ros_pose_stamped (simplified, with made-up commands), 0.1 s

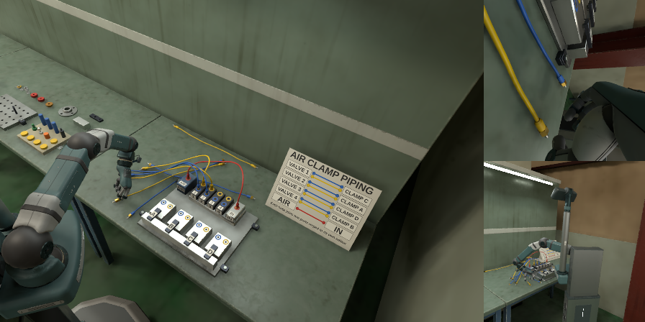R 238 412 40, -60 -15 -79, 24 -97 0, 16, tips 18 25 107, 18 68 108, 6 44 74. Base. Camera 421 -563 1156, 27 66 -70, 95 -30 9
pose: {position: {x: 0.2378, y: 0.4119, z: 0.0405}, orientation: {x: 0.938, y: 0.113, z: -0.325, w: 0.039}}
gripper: {position: 0.0157}
thumb: {thumb_x: 0.0175, thumb_y: 0.0253, thumb_z: 0.1067}
index: {index_x: 0.0176, index_y: 0.0685, index_z: 0.1077}
middle: {middle_x: 0.0062, middle_y: 0.0436, middle_z: 0.0743}
base: {forward: 0.0000, left: 0.0000, turn_left: 0.000}

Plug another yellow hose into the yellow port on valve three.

pose: {position: {x: 0.2383, y: 0.4126, z: 0.0346}, orientation: {x: 0.939, y: 0.114, z: -0.322, w: 0.038}}
thumb: {thumb_x: 0.0175, thumb_y: 0.0251, thumb_z: 0.1067}
index: {index_x: 0.0176, index_y: 0.0686, index_z: 0.1077}
middle: {middle_x: 0.0062, middle_y: 0.0437, middle_z: 0.0741}
base: {forward: -0.0001, left: 0.0000, turn_left: 0.001}
